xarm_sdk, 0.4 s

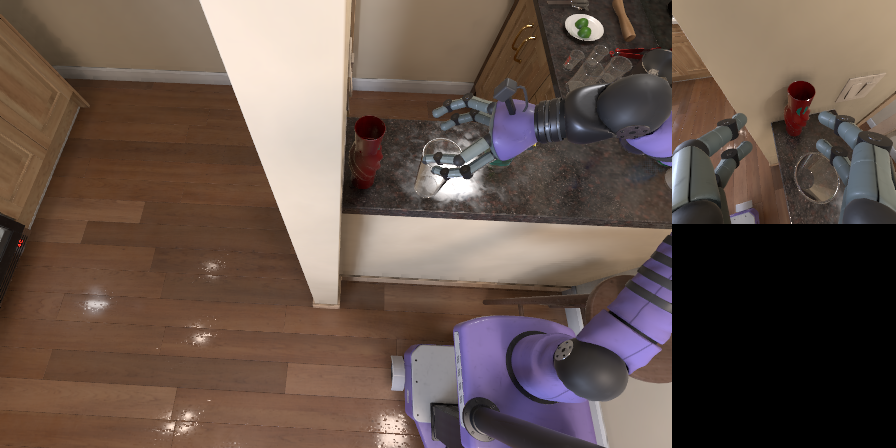R 413 333 272, 19 77 -61, 98 -22 3, 80, tips 18 -49 147, 18 47 147, -18 47 147, -18 -47 146. Camera 54 495 765, 37 2 -93, 5 -100 0
arm.set_servo_cartesian([412.7, 333.5, 272.2, 177.4, -52.6, 79.4])
arm.set_gripper_position(538)
arm.move_thumb(18.4, -48.9, 146.7)
arm.move_index(18.4, 46.9, 146.7)
arm.move_middle(-18.4, 46.9, 146.7)
arm.move_ring(-18.4, -47.1, 146.5)

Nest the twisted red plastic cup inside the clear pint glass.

arm.set_servo_cartesian([470.8, 367.2, 240.9, 179.5, -52.3, 85.5])
arm.set_gripper_position(569)
arm.move_thumb(18.4, -50.4, 146.7)
arm.move_index(18.4, 50.3, 146.3)
arm.move_middle(-18.4, 50.3, 146.3)
arm.move_ring(-18.4, -50.2, 146.1)
